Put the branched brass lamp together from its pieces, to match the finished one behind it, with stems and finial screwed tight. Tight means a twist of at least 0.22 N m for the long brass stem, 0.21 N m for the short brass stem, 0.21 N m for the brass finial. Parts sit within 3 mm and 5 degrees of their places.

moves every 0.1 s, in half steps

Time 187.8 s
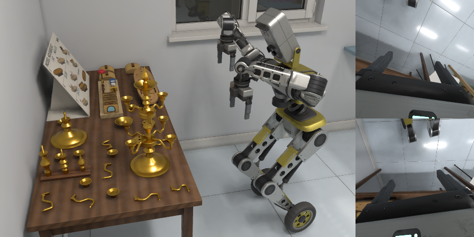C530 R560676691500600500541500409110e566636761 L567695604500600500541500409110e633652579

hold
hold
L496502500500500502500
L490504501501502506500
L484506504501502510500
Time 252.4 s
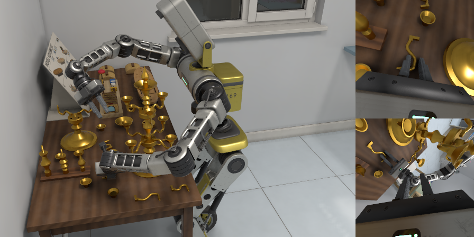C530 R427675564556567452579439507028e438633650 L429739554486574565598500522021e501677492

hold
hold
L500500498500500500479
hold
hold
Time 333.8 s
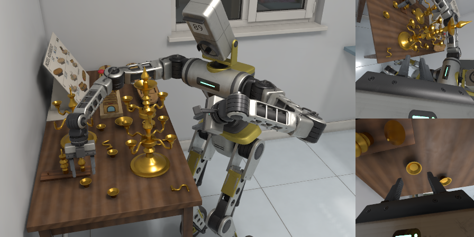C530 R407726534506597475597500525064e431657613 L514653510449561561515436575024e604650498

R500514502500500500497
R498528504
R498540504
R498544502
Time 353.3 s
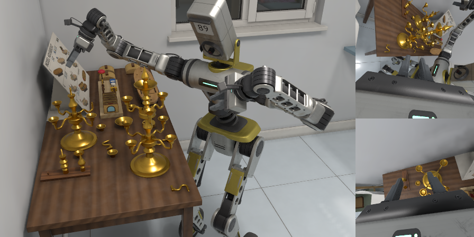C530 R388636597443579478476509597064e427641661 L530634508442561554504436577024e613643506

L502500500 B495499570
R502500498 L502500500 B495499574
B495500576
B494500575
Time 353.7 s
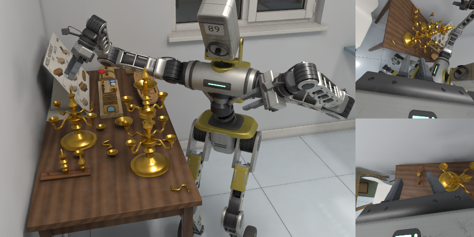C530 R396636568448579468458509590064e422641635 L552634508432561542490436576024e637643525

R500498500 B495500570
B495500563
B496500555
B497499544
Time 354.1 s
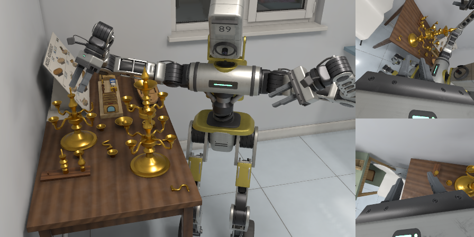C530 R412636537456579457439509579064e422641612 L578634513425560526473436572024e654643545

R498500502 L498500500 B498499532
R496502502 B499500518
B499500507
R500500502 B495500502
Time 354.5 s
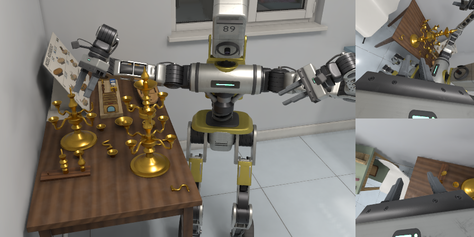C530 R418636529459579455434509575064e422641604 L584634516423560521469436570024e659643553

L498500500 B488500503
B481500505
B474500507
B467500509
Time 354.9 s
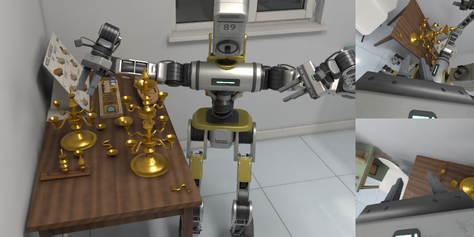C530 R419636535460579454433509574064e423641610 L586634523423561520468436570024e660643561

B460500512
B454500513
B449499514
B445499516
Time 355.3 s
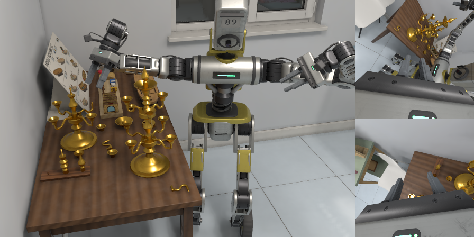C530 R425636549462579453430509571064e426641625 L592634544422560517465436568024e664643585

B441499517
B437499518
B433499519
B430499520
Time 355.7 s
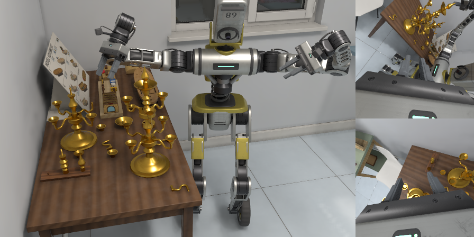C530 R431636569464579451427509567064e428641645 L598634573421561513462436566024e669643618

B428498521
B428498521
B427499521
B427499520
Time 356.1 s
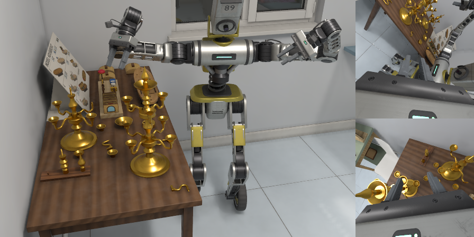C530 R437636593467579448423509563064e429641668 L604634607421561508457436564024e671643656

L502500500 B428499520
B430498520
R500500498 B432499520
B435499519
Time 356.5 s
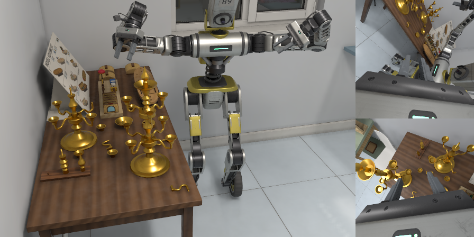C530 R442636617471579446419509558064e429641691 L607634641420561503454436561024e671643694

R500500500 B439499517
L498500498 B443499516
L498500498 B447499515
B453499514
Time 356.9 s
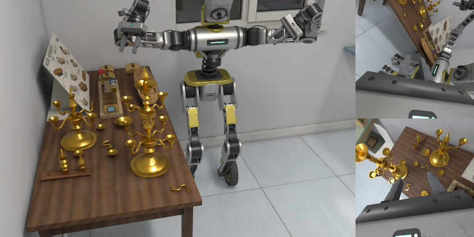C530 R444636636473579445416509554064e428641710 L608634669420561499451436559024e670643725

B459500512
B465500510
B471500508
B478500506
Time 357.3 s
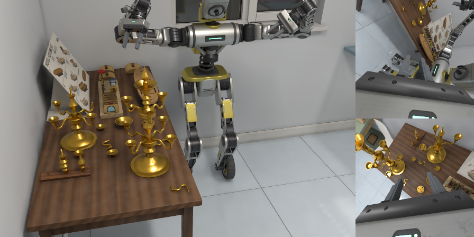C530 R445635649475579444414509551064e427641722 L608634686420561497449436557024e668643744

B485500504
B492500502
B498500499
B504500492
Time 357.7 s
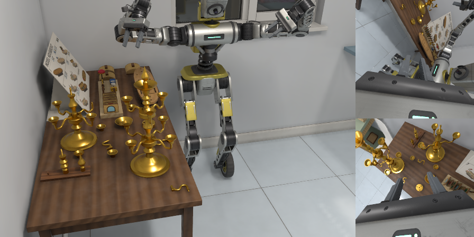C530 R445635652475579444414509551064e427641725 L608634691421561496448436557024e667643749

B509500482
B514499472
R498500500 L498500498 B518499462
B521499454
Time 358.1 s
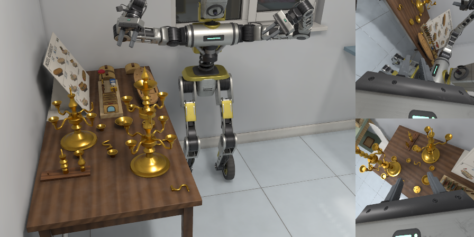C530 R436635655471579446418509557064e423641729 L601634680420561502453436561024e665643734

R498500500 L498500498 B525499446
R498500500 B528499439
R498502500 B531498432
B534498428
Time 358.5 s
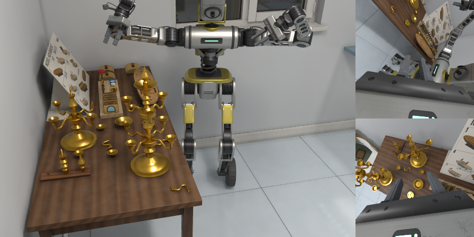C530 R417635664462579452430509571064e417641740 L584634660422561517465436568024e656643701

L498500500 B536497424
B537497421
R498500500 B538497418
B538497418
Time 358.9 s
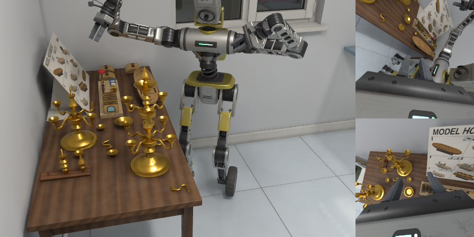C530 R394636682452579462448509585064e413641755 L555634638428561534482436575024e636643661

B538497419
B537497421
B535498424
B533498428
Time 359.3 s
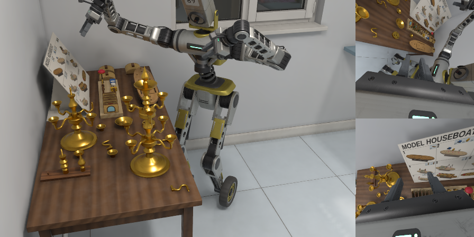C530 R378636701445579473467509594064e412641771 L527634624437561549498436577024e606643627

B531498433
B529498439
B525499447
R502500500 B521499455
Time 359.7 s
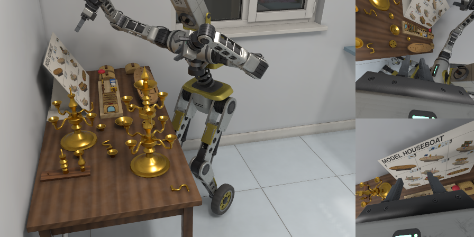C530 R366636724441579486488509599064e413641783 L495634617449561561514436575024e578643605

B517499463
R500500498 L502500500 B513500472
B508500482
R502498496 L504500498 B504500492
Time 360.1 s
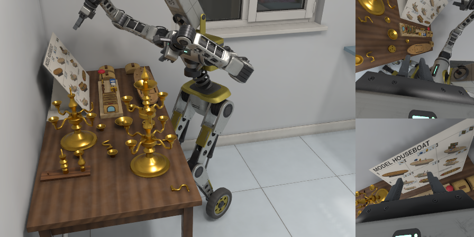C530 R363636733440579491496509600064e415641788 L482634617454561565520436574024e563643597

hold
hold
hold
L500500502
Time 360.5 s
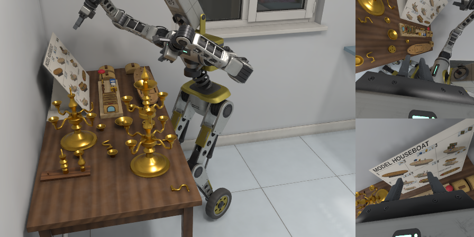C530 R363635734440579491497509600064e415641788 L482634616455561565521436574024e563643597

hold
hold
R517518490500500498497
R536538480502500496500
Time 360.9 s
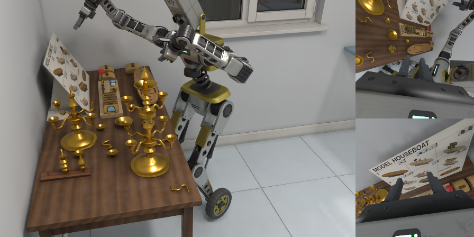C530 R363636733440579491497509600064e415641788 L482634616454561565521436574024e563643597

R557554470503498492500
R572566462502498486500
R580572459502498484500
R582572459504498481500
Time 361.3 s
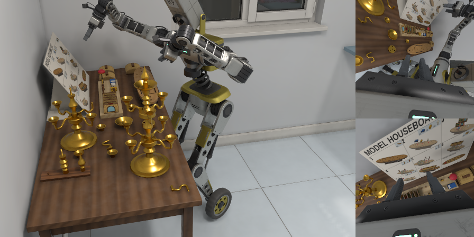C530 R378650725447584492497507600061e415644789 L482634616455561565521436574024e563643597

R580574459504498479500
R578574459504498479500
R578576459504498479500
R576580459504498479500e490494479
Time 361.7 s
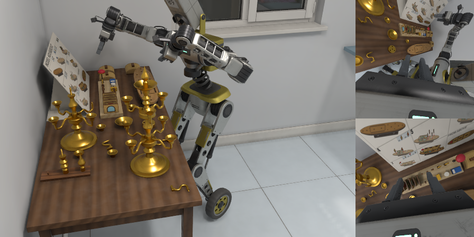C530 R395666717459591494496505600061e412645786 L482634616455561565521436574024e563643597

R574582462504498477500e487498477
R572580464502498478500e485506473
R571584464504498477500e482508466
R569586464504498479500e482508462
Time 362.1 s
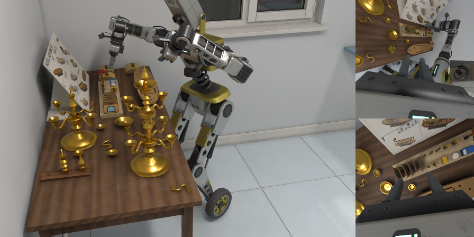C530 R411684709474596497496502600061e409645779 L482634617455561565521436574024e563643597

R569586464502498480500
R567586467502496480500
R563588469502496480500
R561590469502498482500
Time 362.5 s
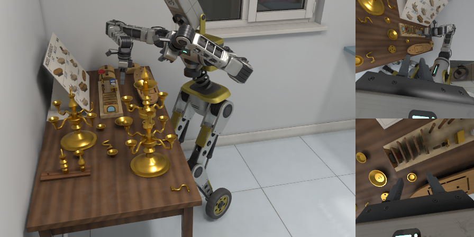C530 R425703701488599499494501600061e405649769 L482634616455561565521436574024e563643597

R555586472502498484500
R548580475500498486500
R534568482501500490500e492526467
R523554489499500494500e498520478
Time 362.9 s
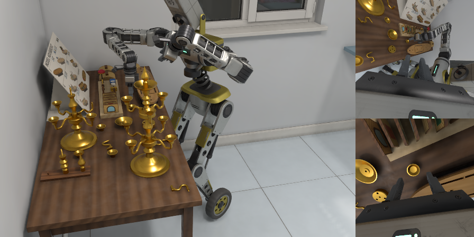C530 R436720696499600500493500600061e403656759 L482634616455561565521436574024e563643597

R511536495500500496500e499512488
R504522498
R500508498
hold
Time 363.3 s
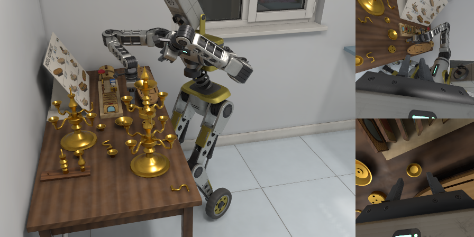C530 R437726695500600500493500600061e403658757 L482634616455561565521436574024e563643597

R500500500
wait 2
R496512500
R492526499
R490538499
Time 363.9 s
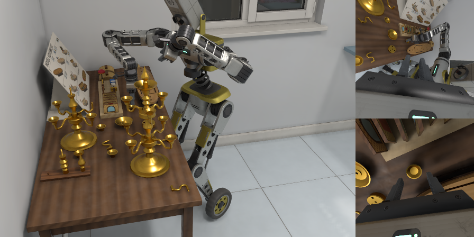C530 R437728695500600500493500600061e403659758 L482634616455561565521436574024e563643597

R492542499
R496538498
R498530500
R500516500
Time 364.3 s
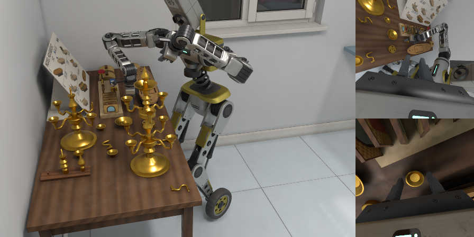C530 R435736695500600500493500600061e403663757 L482634616455561565521436574024e563643597

hold
hold
R500500500500498500460
R500500500500498500460
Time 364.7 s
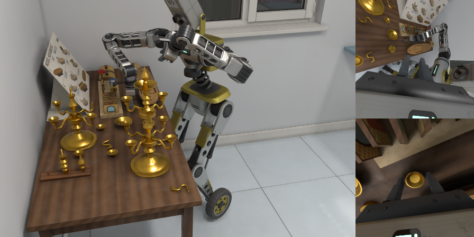C530 R435737695500600500493500600045e403663757 L482634616455561565521436574024e563643597

R500500500500500500460
R500500500500500500490
R500500500500500500490
R500500500500500500490
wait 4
R500488500
R500474498
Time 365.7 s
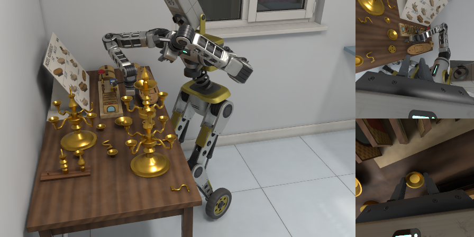C530 R435737695500600500493500600044e403663757 L482634616455561565521436574024e563643597

R499460490
R498448478
R491438453502500498500
R486432431504500496500e496466442
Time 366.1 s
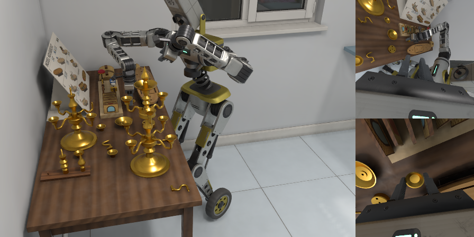C530 R435728692500600500493500600044e402659753 L482634617455561565521436574024e563643597

R481434420503500494500e501466434
R475438416501500494500e505472433
R465442419e507478439
R455442422500500498500e510478443
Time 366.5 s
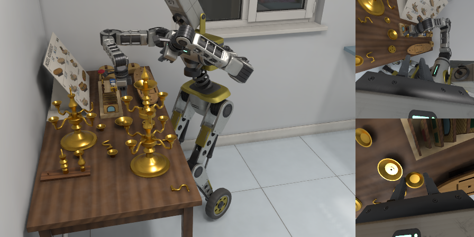C530 R429712673505600503493498600044e403652739 L482634616454561565521436574024e563643597

R444442428500500500500e512474446
R436444431498500502500
R432448431497500506500
R432450431497500506500
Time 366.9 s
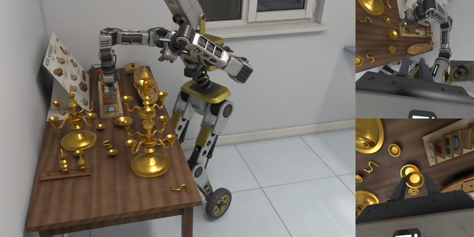C530 R416700657504600502492498600044e406647728 L482634616455561565521436574024e563643597

R434456433497500506500
R441464438497502506500
R452476447
R461490458498500504500
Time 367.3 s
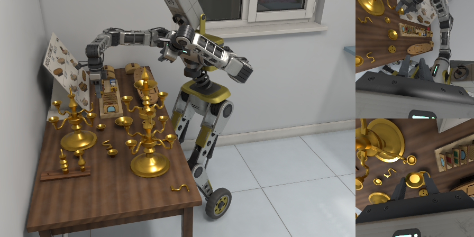C530 R405693645502600501493500600044e412644715 L482634616455561565521436574024e563643597

R475502473
R487510487
R496508496
hold
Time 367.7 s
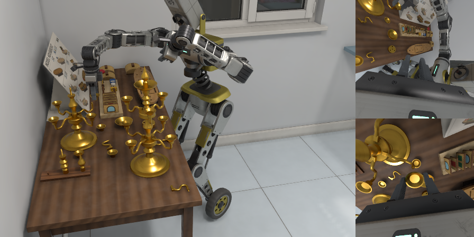C530 R401693640500600500493500600044e415645711 L482634616455561565521436574024e563643597

hold
hold
hold
R482506500496500502500
R468512498494500505500
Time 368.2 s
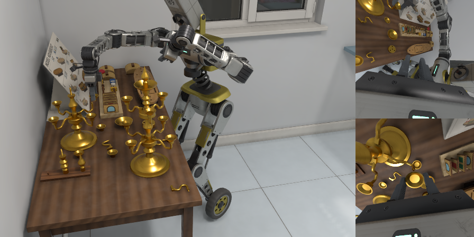C530 R398694640499600498493501600044e414645711 L482634616455561565521436574024e563643597

R476514499494500503500
R492512499
R500516498
R500520500
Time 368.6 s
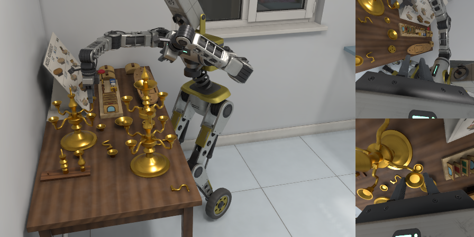C530 R396698640498600497493503600044e414647712 L482634616455561565521436574024e563643597

R500514500
R500504500
hold
hold
R500502500500500500519 L500500500500500500509
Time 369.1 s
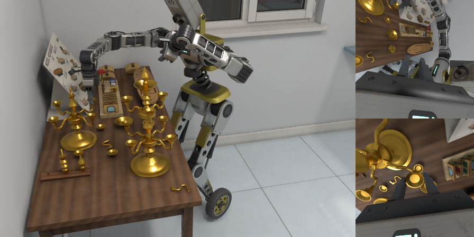C530 R396699640498600497493503600044e413648712 L482634617455561565521436574024e563643597

hold
hold
hold
R500492500 L492510501
R500480500 L476530503498496498500
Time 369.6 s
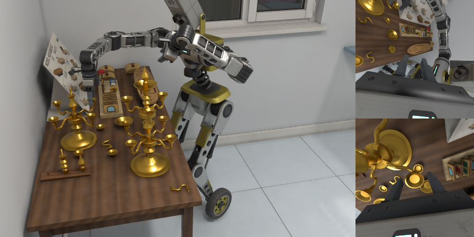C530 R396699640498600497493503600063e413648712 L481635617454561565521436574033e563643597

R500468500 L458552505493492495500
R500460500 L442568506487488491500
R500448500 L432578505483484490500
R502434500 L428584506481480490500
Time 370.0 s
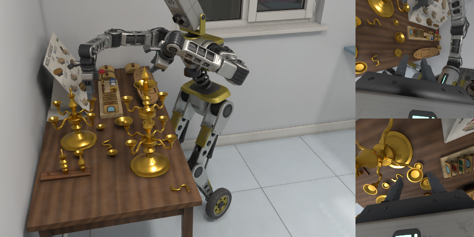C530 R396692640498600496493503600063e415644711 L472646618453567558513440579033e558645596

R500428502 L430584506481478490500
R500430502 L432584505479476490500
R500440500 L432584503479474490500
R500454500 L434586503479474490500e454496503
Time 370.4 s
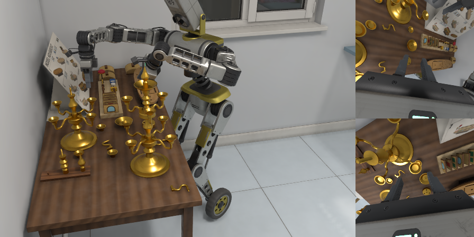C530 R396675640498600496493503600063e418637709 L455667619451579537492454588033e550646596

R500474500 L438588503477474490500e452494505
R500490500 L440588503477472492500e449496508
L442590500477472492500
L444590500477472492500
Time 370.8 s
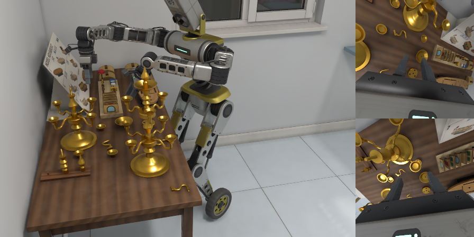C530 R396672640498600497493503600063e419635708 L443683619451586516474468591033e538646598

L446592500477472494500
L448592500477474496500
L448592500479474496500
L450592499479474496500
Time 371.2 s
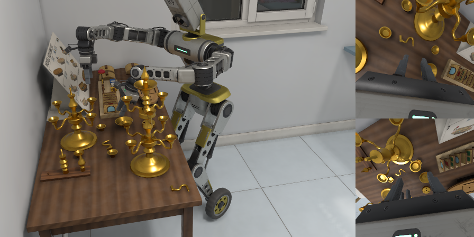C530 R396672640498600497493503600063e419635708 L430706619455589491454486588033e523649602

L454590499480476498500
L457584497482480498500
L465574496486484500500
L475560495490486499500e461526530
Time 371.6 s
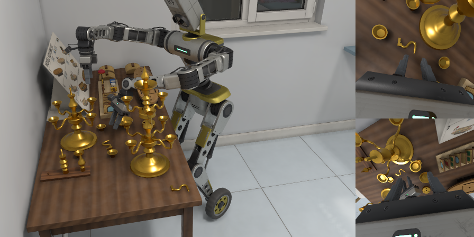C530 R396672640498600497493503600063e419635708 L422722619459588475443497582033e509657610

L485544494
L491526495498496500500
L496516498
hold
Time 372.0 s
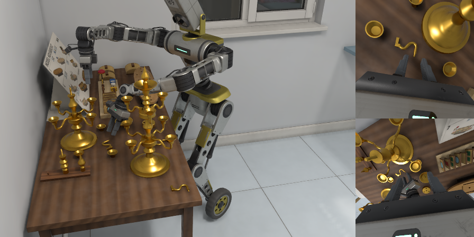C530 R396672640498600497493503600063e419635708 L419730618461587470438500579033e505661613

hold
hold
L489506491498500500488
L478516482
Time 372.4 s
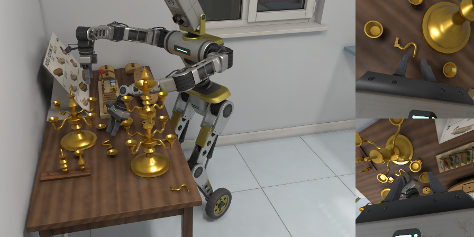C530 R396672640498600497493503600063e419635708 L418731618461587469438500579031e505661614

L474528481
L476534481
L482530486
L491524493
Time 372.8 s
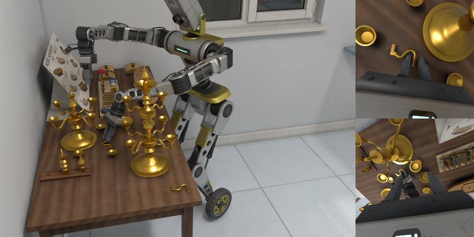C530 R396672640498600497493503600063e419635708 L413737614461587469438500579021e501666618

L498514498500502500500
hold
hold
L500502500500500500479
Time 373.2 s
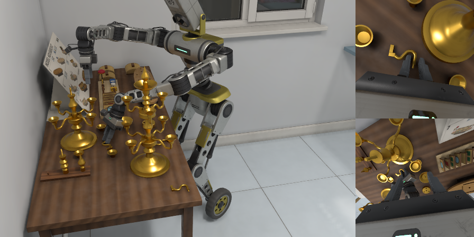C530 R396672640498600497493503600063e419635708 L413739614461587469439500579021e501667618

hold
hold
hold
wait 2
R508502517500496502500 L502490500
